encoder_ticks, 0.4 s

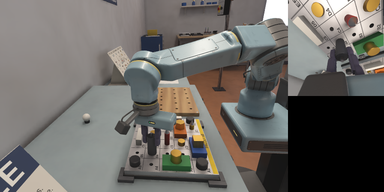R joints -67 60 -60 68 23 92 92, 541 412 58, 0 0 -100, -95 31 0, 25. Torso joints 465. Base. Camera 489 820 359, 13 -92 -38, -99 -12 -5
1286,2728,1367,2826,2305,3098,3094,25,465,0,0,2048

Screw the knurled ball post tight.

1236,2798,1202,2861,2401,3204,3554,0,464,0,0,2048
